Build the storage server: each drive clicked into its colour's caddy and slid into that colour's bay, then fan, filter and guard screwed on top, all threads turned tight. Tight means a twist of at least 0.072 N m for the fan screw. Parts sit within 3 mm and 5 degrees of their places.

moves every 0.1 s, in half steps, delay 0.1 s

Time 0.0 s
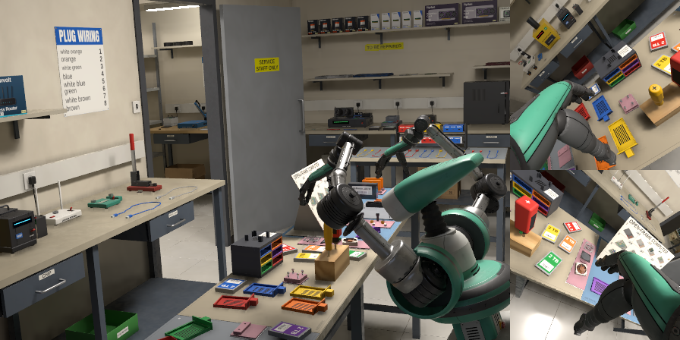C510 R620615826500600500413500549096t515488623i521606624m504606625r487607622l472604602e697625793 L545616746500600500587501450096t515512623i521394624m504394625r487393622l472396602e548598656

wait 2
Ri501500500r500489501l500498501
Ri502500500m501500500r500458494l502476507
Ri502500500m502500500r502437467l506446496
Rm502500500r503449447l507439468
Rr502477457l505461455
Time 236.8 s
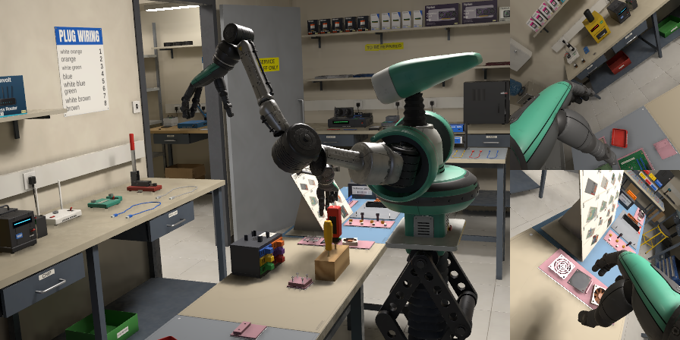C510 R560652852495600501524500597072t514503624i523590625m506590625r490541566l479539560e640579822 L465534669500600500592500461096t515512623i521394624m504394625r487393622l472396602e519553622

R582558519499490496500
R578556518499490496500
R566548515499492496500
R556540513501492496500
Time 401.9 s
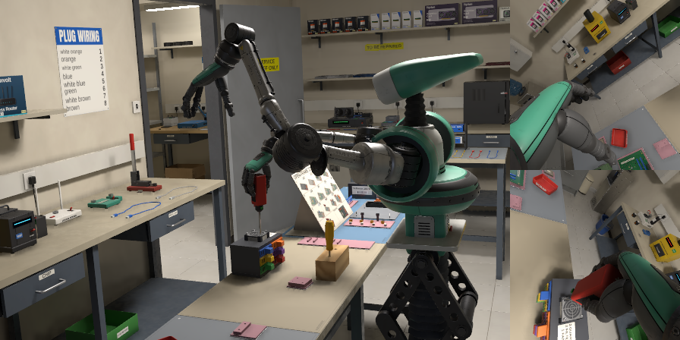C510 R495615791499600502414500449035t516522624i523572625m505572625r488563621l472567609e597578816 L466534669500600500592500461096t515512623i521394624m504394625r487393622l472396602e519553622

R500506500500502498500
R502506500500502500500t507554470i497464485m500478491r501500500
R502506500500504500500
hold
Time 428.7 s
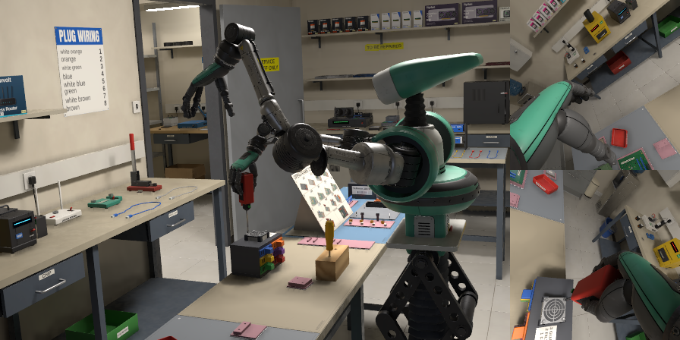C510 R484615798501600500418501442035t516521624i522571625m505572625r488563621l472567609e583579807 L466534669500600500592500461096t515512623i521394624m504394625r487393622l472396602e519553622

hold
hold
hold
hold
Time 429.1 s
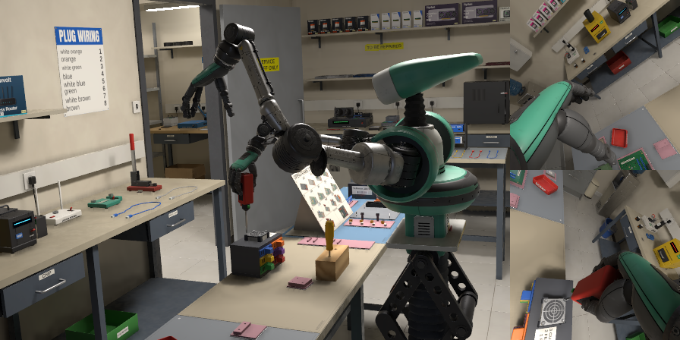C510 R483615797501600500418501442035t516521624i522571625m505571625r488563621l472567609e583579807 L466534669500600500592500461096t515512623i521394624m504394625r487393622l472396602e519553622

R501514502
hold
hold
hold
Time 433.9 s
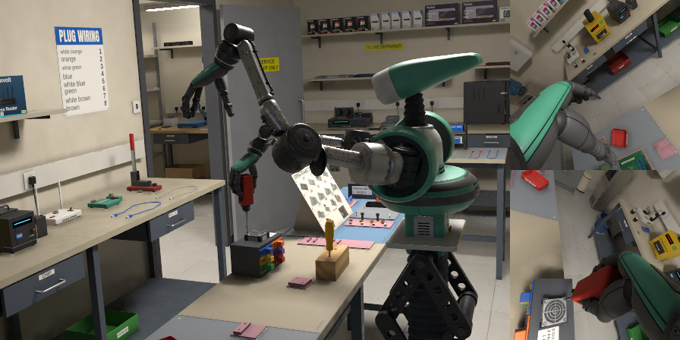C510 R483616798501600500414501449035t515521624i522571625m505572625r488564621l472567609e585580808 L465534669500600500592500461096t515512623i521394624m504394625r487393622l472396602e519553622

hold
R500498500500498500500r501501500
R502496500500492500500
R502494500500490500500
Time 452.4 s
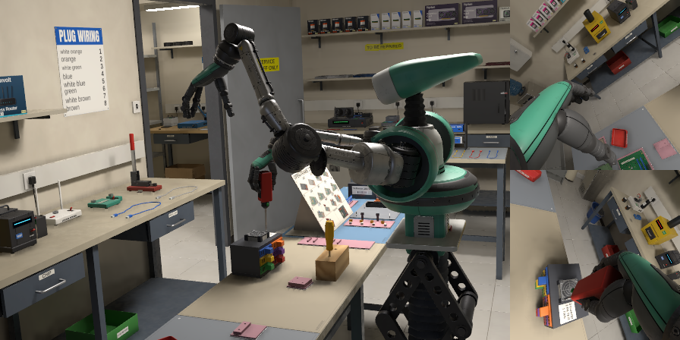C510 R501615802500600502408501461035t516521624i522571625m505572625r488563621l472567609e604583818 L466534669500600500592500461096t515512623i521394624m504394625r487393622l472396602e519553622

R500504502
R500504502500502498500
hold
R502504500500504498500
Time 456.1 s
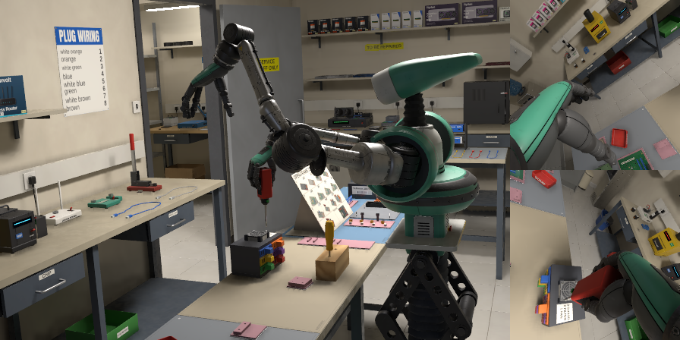C510 R500612802502600503414503449035t516521624i522571625m505572625r488564621l472567609e601582817 L465534670500600500592500461096t515512623i521394624m504394625r487393622l472396602e519553622

R502500500
Rr501501500
hold
hold
R500502498r501499500
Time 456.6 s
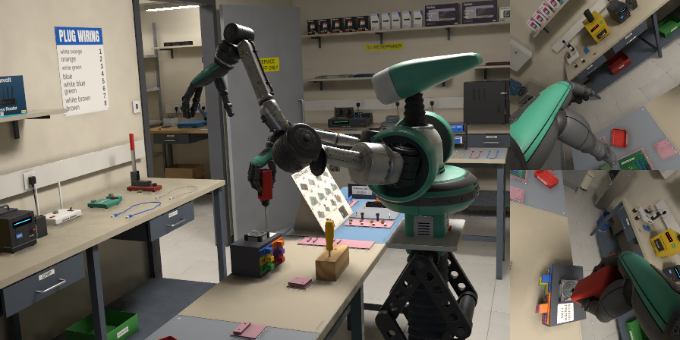C510 R501613802502600503415503448035t516521624i522571625m505572625r488564621l472567609e601583817 L465534669500600500592500461096t515512623i521394624m504394625r487393622l472396602e519553622

R502506499500502500500
R502506499
R502504500500502500500r501501500
R500504500500502500500
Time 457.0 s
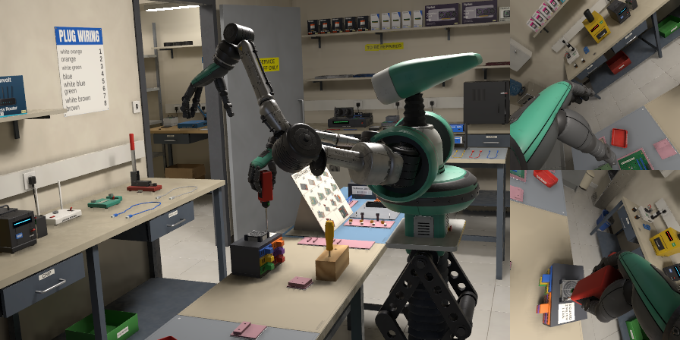C510 R501614802502600502414503449035t516521624i522571625m505572625r488563622l472567609e601583817 L465534670500600500592500461096t515512623i521394624m504394625r487393622l472396602e519553622

R500506500500504500500
Rr501499500
R502506500500502500500
R502506500500502500500
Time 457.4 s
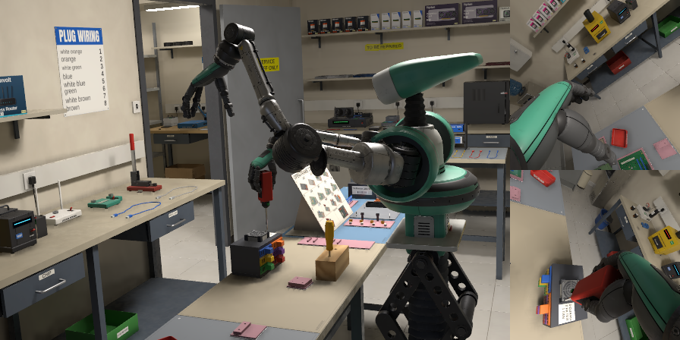C510 R501614802501600502413502451035t516521624i522571625m505572625r488563621l472567609e601583817 L466534669500600500592500461096t515512623i521394624m504394625r487393622l472396602e519553622

Rm499479492r501501500
R500506502500502500500
R500506502500504500500
R501506502
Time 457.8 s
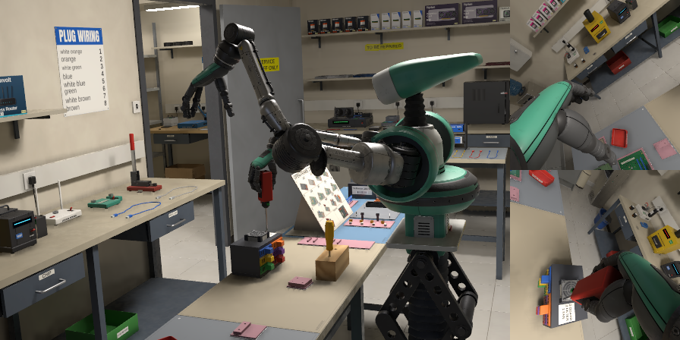C510 R501614802501600502412502452035t516521624i521571625m503572625r488563621l472567609e602583818 L466534669500600500592500461096t515512623i521394624m504394625r487393622l472396602e519553622

R501506502500502498500
R501506502500502498500
hold
Rt506555470m501480492r502500500
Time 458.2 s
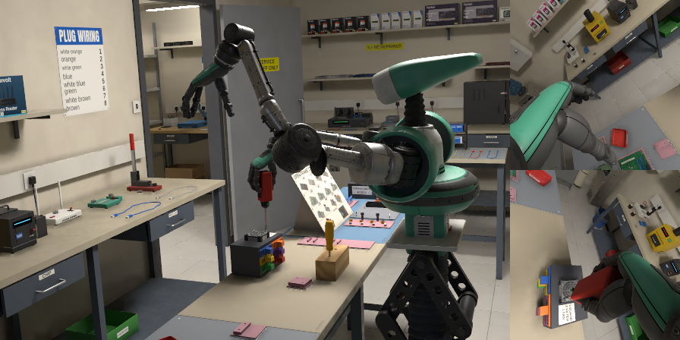C510 R500614802501600502411501453035t516521624i521571625m503572625r488563621l472567609e602583818 L465534669500600500592500461096t515512623i521394624m504394625r487393622l472396602e519553622

hold
hold
R502506500500502498500
hold
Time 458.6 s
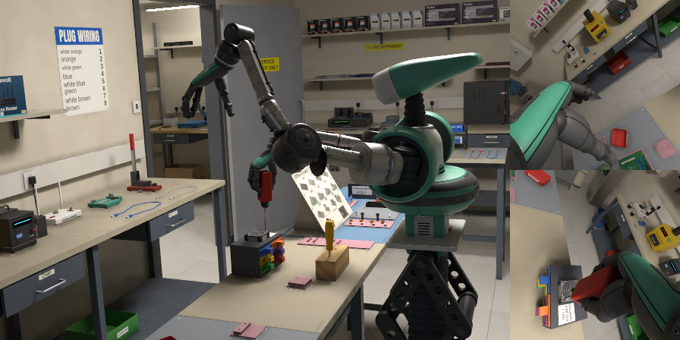C510 R500614802500600502411501454035t516521624i521571625m503572625r488563621l472567609e602583818 L466534669500600500592500461096t515512623i521394624m504394625r487393622l472396602e519553622

R504506501501502496500
R503506503501502496500
R503506503500504498500r502499500
hold
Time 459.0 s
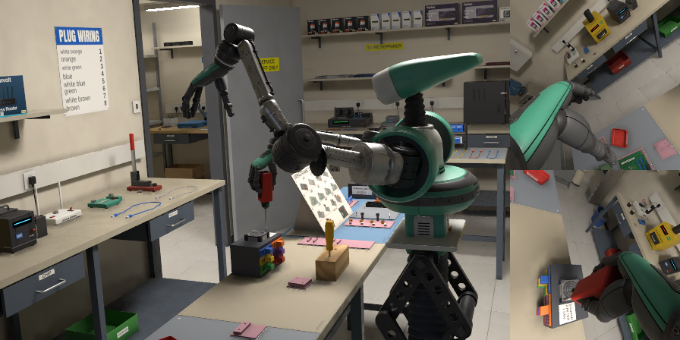C510 R501615802501600502411502455035t516521624i521571625m503572625r488563621l472567609e603584818 L465534669500600500592500461096t515512623i521394624m504394625r487393622l472396602e519553622

R502502500500502498500
R500504500500502498500t505555470r501501500
hold
R502504500500502498500
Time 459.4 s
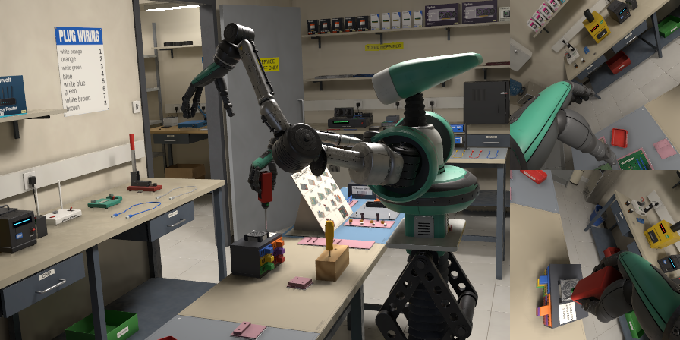C510 R501615802501600502410501457035t516521624i521571625m503572625r488564621l472567609e603584818 L466534669500600500592500461096t515512623i521394624m504394625r487393622l472396602e519553622

R502504500500504498500t506555471r502498500
hold
R502504500500502498500
R502504500500502498500r502501500
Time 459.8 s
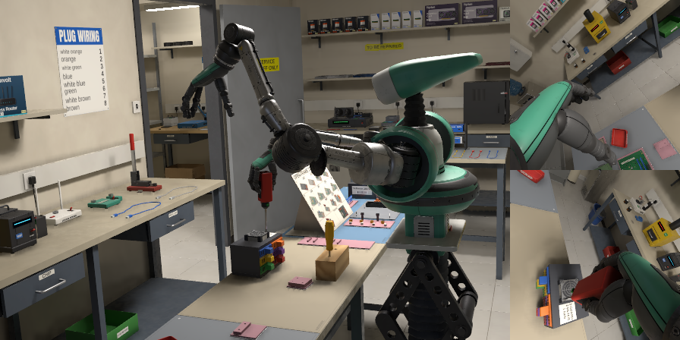C510 R501615802501600502409502458035t515521624i521571625m503572625r488563622l472567609e603584818 L466534669500600500592500461096t515512623i521394624m504394625r487393622l472396602e519553622

hold
R502504500500502498500
R502504500500504498500r502498500
hold
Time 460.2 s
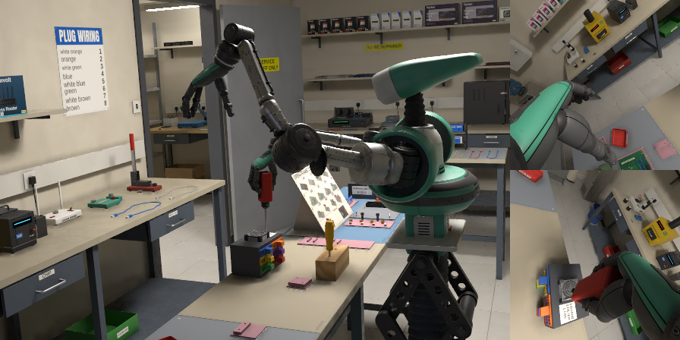C510 R501615802501600502408502460035t515521624i521571625m503572625r488564621l472567609e603584818 L466534669500600500592500461096t515512623i521394624m504394625r487393622l472396602e519553622

R501504502500502498500
R501504502500502498500r502501500
R501504502500504498500
hold
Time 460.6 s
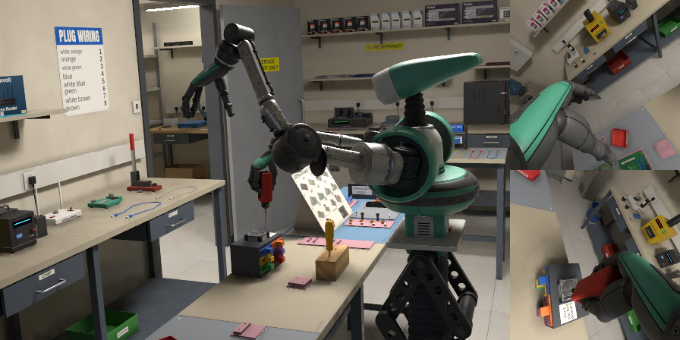C510 R501615802501600502408502462035t515521624i521571625m503572625r488564621l472567609e604584818 L465534669500600500592500461096t515512623i521394624m504394625r487393622l472396602e519553622

R502504500500502498500r502499500
R502504500500502498500
hold
R501504502500502498500
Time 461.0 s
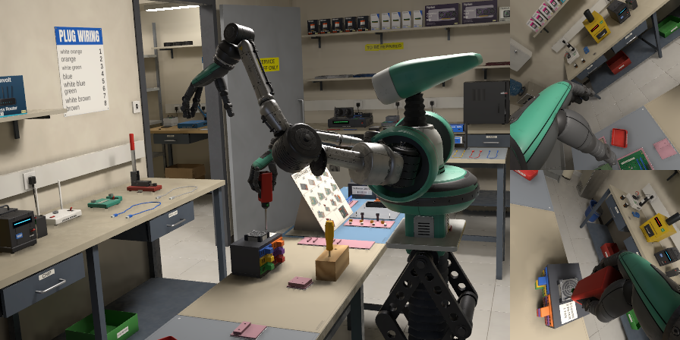C510 R501615802501600502407502463035t515521624i521571625m503572625r488564621l472567609e604584818 L466534669500600500592500461096t515512623i521394624m504394625r487393622l472396602e519553622

R501504502500504498500
hold
R502504500500502498500
R502504500500502498500
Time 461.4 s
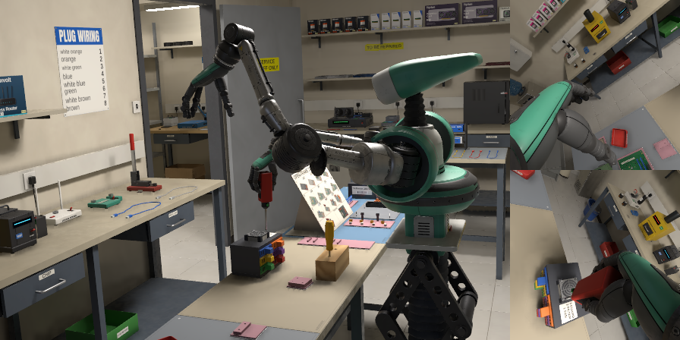C510 R501615802501600502406502465035t515521624i521571625m503572625r488564622l472567609e604583818 L466534669500600500592500461096t515512623i521394624m504394625r487393622l472396602e519553622

R502504500500504498500
hold
R501504502500502498500
hold
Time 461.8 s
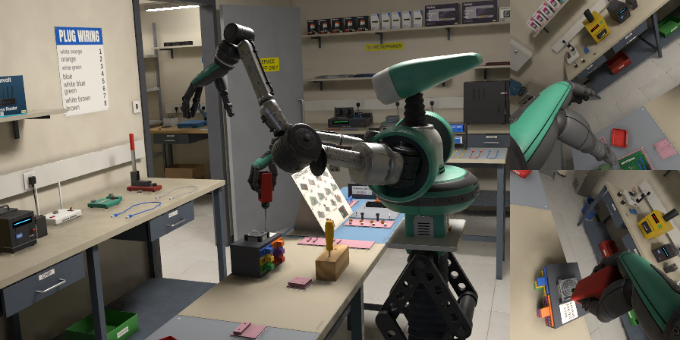C510 R501615802501600502406502467035t515521624i521571625m503572625r488564622l472567609e604583818 L466534669500600500592500461096t515512623i521394624m504394625r487393622l472396602e519553622

Rm502479492r502500500
hold
hold
hold
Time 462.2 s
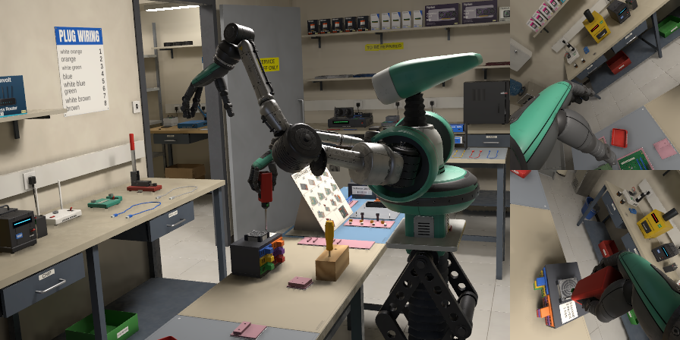C510 R501615802501600502406502467035t515521624i522571625m505572625r488564622l472567609e604583818 L466534669500600500592500461096t515512623i521394624m504394625r487393622l472396602e519553622

R502504500r501498500
R502502500500498498500
R502496500500494498500
R502492500500490498500r501501500
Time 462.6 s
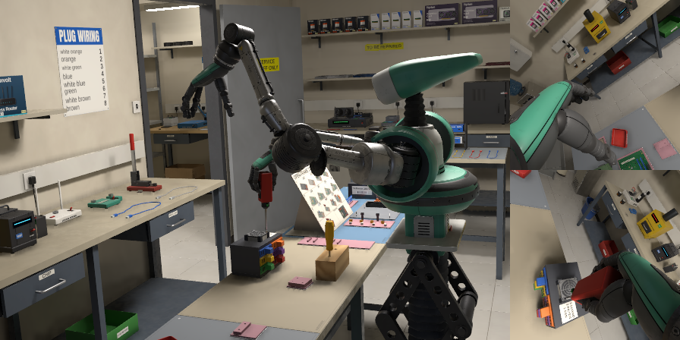C510 R501615802501600502406502466035t515521624i522571625m505572625r488564622l472567609e604583818 L466534669500600500592500461096t515512623i521394624m504394625r487393622l472396602e519553622

R500490500500488498500
R500492500500490500500
Rr501498500
hold
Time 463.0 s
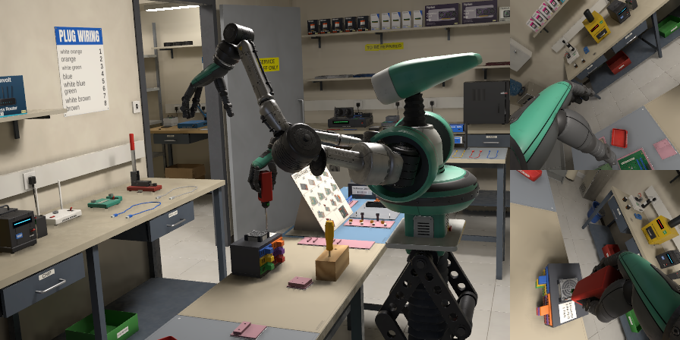C510 R501614802501600502409502459035t514521624i522571625m505572625r488565622l472567609e603583818 L465534670500600500592500461096t515512623i521394624m504394625r487393622l472396602e519553622

hold
Rt508555471r501502500
R500492500
R502484500500498498500
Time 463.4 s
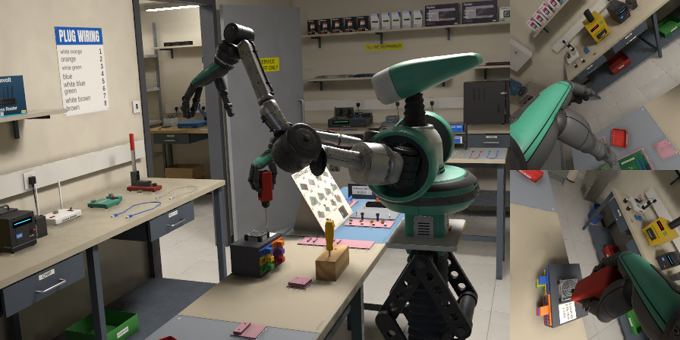C510 R501614802501600502409502459035t515521624i522571625m505572625r488565622l472567609e603583818 L465534670500600500592500461096t515512623i521394624m504394625r487393622l472396602e519553622

R502480499500494498500r501497499
R500484498500488500500
R500492498500486500500
R500496500500488500500
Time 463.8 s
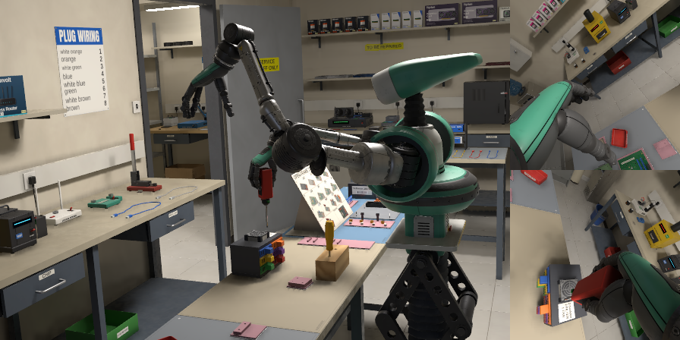C510 R501611802502600502411503454035t515521624i522571625m505572625r488564622l472567609e601583817 L465534669500600500592500461096t515512623i521394624m504394625r487393622l472396602e519553622

R500500500500490500500r501499500
R502504500500492500500
R502506499
Rr501501500
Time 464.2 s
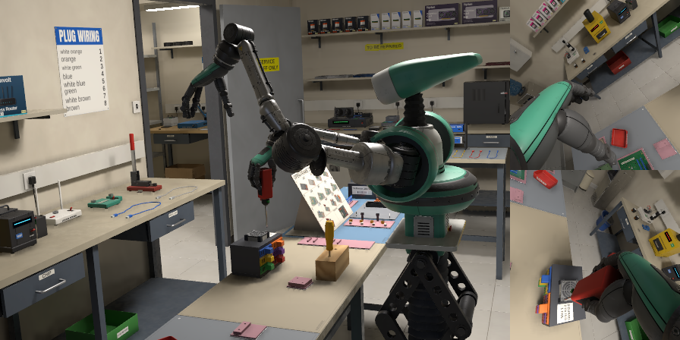C510 R501612802502600503415503448035t515521624i522571625m505572625r488564622l472567609e601583817 L465534670500600500592500461096t515512623i521394624m504394625r487393622l472396602e519553622

hold
R500498500
Rr501498500
R500500498
R500504498
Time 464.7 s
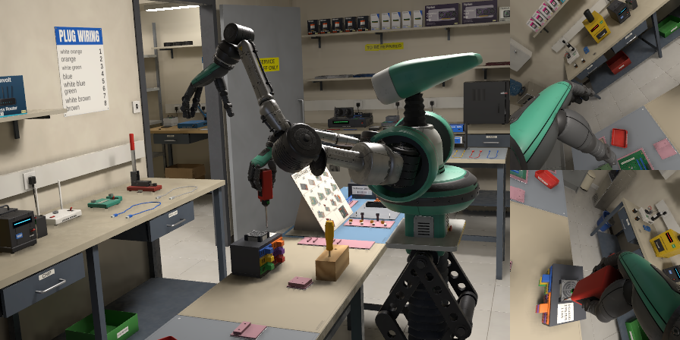C510 R501613802502600503415503448035t516521624i522571625m505572625r488564622l472567609e600583817 L465534670500600500592500461096t515512623i521394624m504394625r487393622l472396602e519553622

R500508498r501503501
R502506500500502502500
R502504500
R502504500502502500500
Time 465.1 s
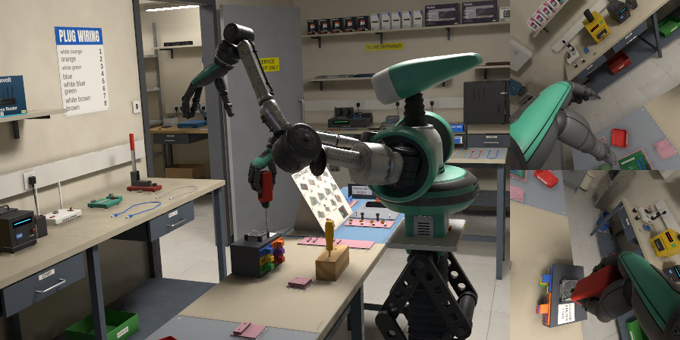C510 R501614802501600502414502449035t515521624i522571625m505572625r488565622l472567609e601584817 L465534669500600500592500461096t515512623i521394624m504394625r487393622l472396602e519553622

R500506500
R500506500500502500500
hold
hold
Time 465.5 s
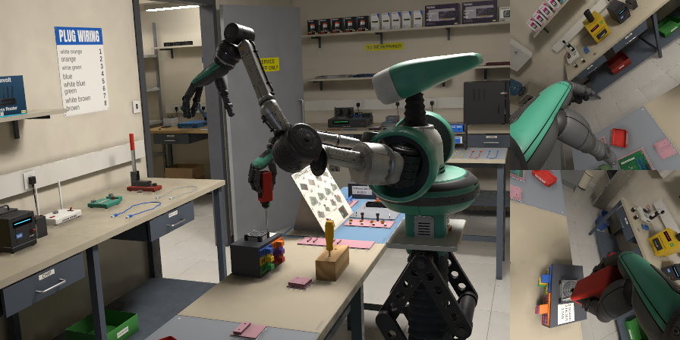C510 R501614802500600503414502450035t515521624i522571625m505572625r488565622l472567609e601584817 L466534669500600500592500461096t515512623i521394624m504394625r487393622l472396602e519553622

hold
R501504502500502498500
hold
R502506500500504498500
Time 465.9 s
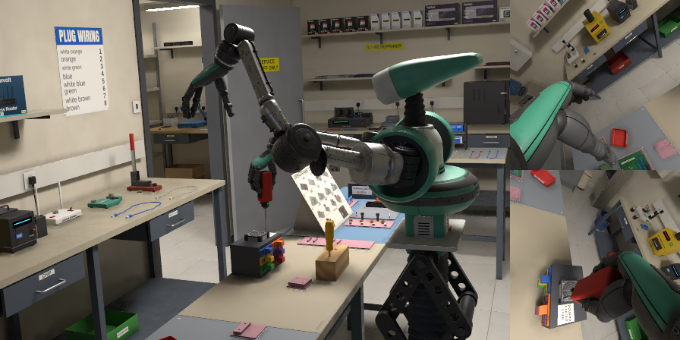C510 R501614802500600503413502450035t515521624i522571625m505572625r488565622l472567609e601584817 L465534669500600500592500461096t515512623i521394624m504394625r487393622l472396602e519553622

hold
Rt508555470r501502500
R503506503500502498500
R503504503500504498500r501500500
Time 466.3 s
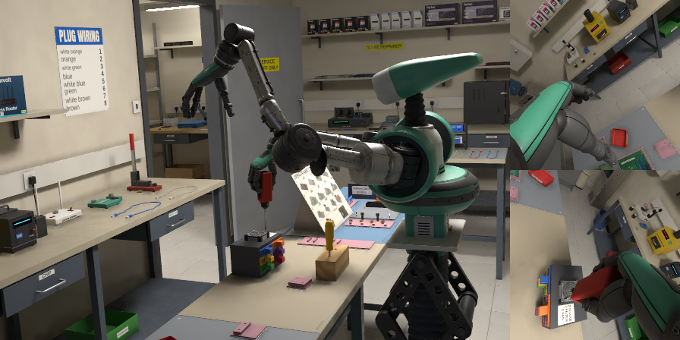C510 R501615802500600502412501452035t516521624i522571625m505572625r488565622l472567609e602584817 L466534669500600500592500461096t515512623i521394624m504394625r487393622l472396602e519553622

Rr501498499
R500502502500502498500
R500502500500502498500
R502504500
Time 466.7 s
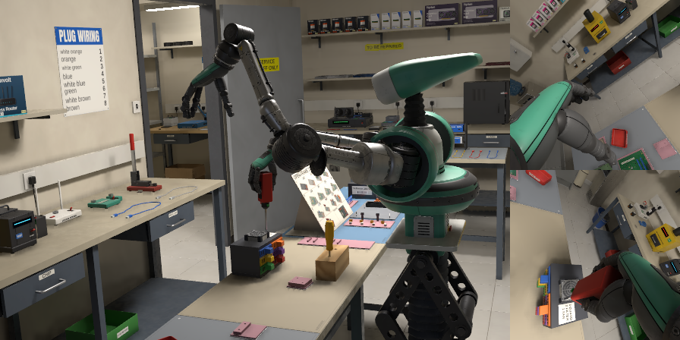C510 R501615802501600502412502453035t516521624i522571625m505572625r488563621l472567609e602584818 L465534669500600500592500461096t515512623i521394624m504394625r487393622l472396602e519553622

R502504500502502500500r501498500
R501504502500504498500
R501504502500504498500
Rr501502500
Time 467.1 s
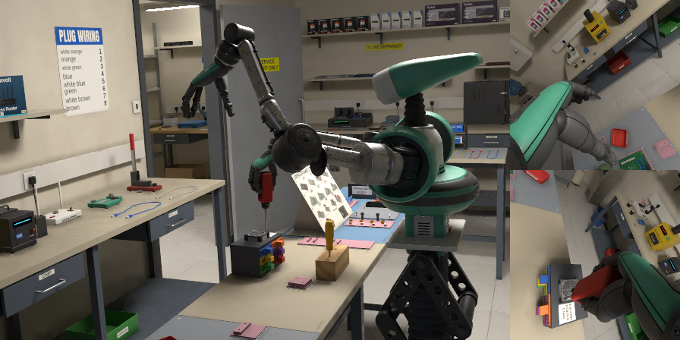C510 R501615802501600503411502455035t517521624i522571625m505572625r488563622l472567609e603584818 L466534669500600500592500461096t515512623i521394624m504394625r487393622l472396602e519553622

R500504500500502498500
R500504500500502498500
R502504500500502498500r501497499
R502504500500504500500r501496499
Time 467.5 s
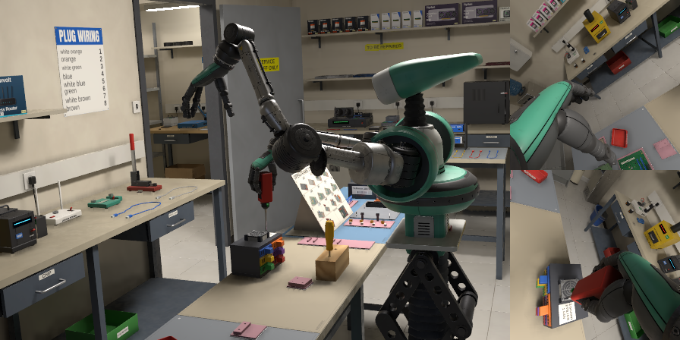C510 R501615802501600503410502456035t516521624i522571625m505572625r488564621l472567609e603584818 L466534669500600500592500461096t515512623i521394624m504394625r487393622l472396602e519553622

hold
R501504502500502498500r501498500
R501504502500502498500r501500500
hold
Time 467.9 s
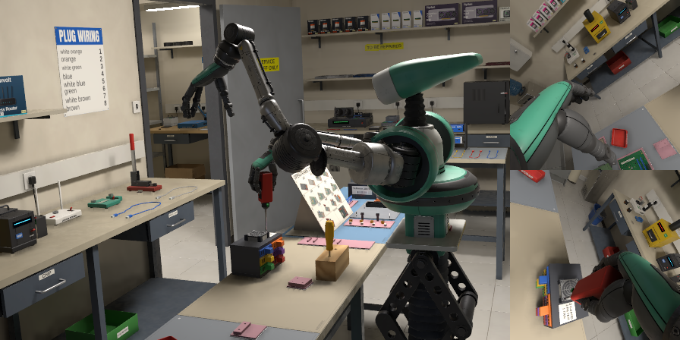C510 R501615802500600503409501458035t517521624i522571625m505572625r488563621l472567609e603584818 L466534669500600500592500461096t515512623i521394624m504394625r487393622l472396602e519553622

R500504500500502498500r501502500
R500504500500504498500r501500500
Rm499480492r501498500
hold
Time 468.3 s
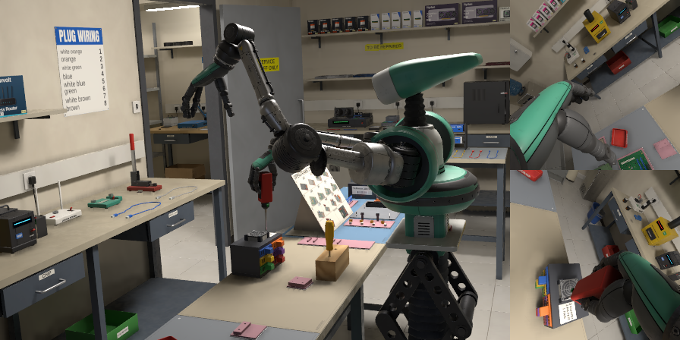C510 R501615802501600503408502460035t517521624i522571625m505572625r488563621l472567609e603584818 L466534669500600500592500461096t515512623i521394624m504394625r487393622l472396602e519553622

R501504502500502498500r501500500
R502504500500504498500r501503501
R502504500
R502504500500502500500
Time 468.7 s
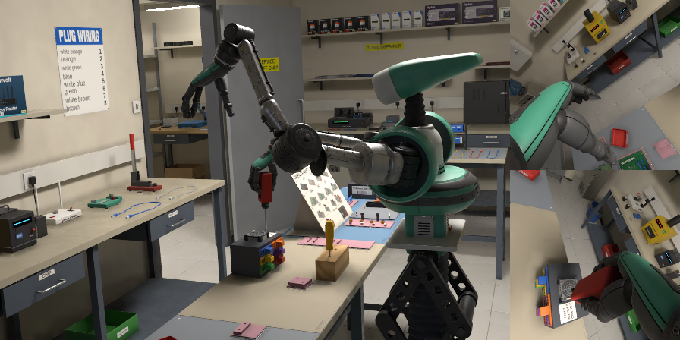C510 R501615802501600503408502461035t517521624i521571625m503571625r488563622l472567609e603584818 L466534669500600500592500461096t515512623i521394624m504394625r487393622l472396602e519553622

R501504502500502500500
hold
R501504502500504498500
hold
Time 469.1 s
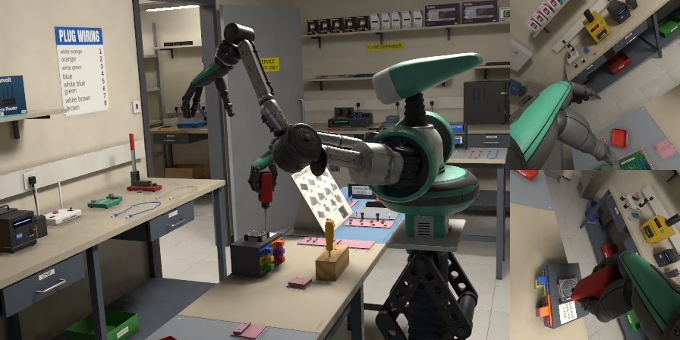C510 R501615802500600503407501463035t517521624i521571625m503571625r488563622l472567609e604584818 L466534669500600500592500461096t515512623i521394624m504394625r487393622l472396602e519553622

hold
R500504500500502498500t505555471
hold
R502506500500502498500
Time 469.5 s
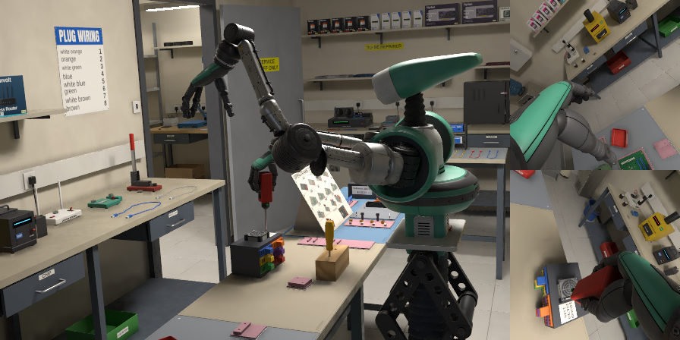C510 R501615802501600503407502464035t516521624i521571625m503572625r488564622l472567609e604584818 L466534669500600500592500461096t515512623i521394624m504394625r487393622l472396602e519553622

R502504500500504500500
hold
R501504502500502498500
hold
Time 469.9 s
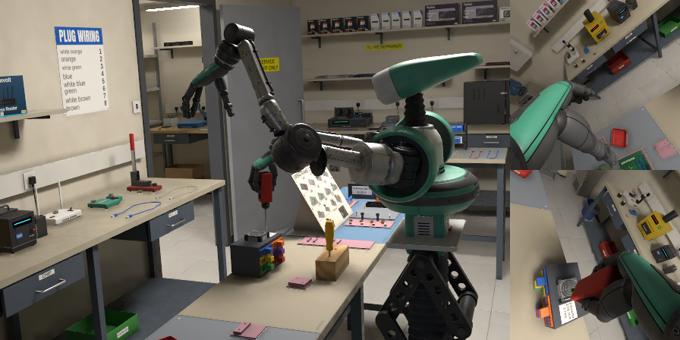C510 R501615802500600503406501466035t516521624i521571625m503572625r488564622l472567609e604584818 L466534669500600500592500461096t515512623i521394624m504394625r487393622l472396602e519553622

hold
hold
R501500502500496498500
R501494502500490498500
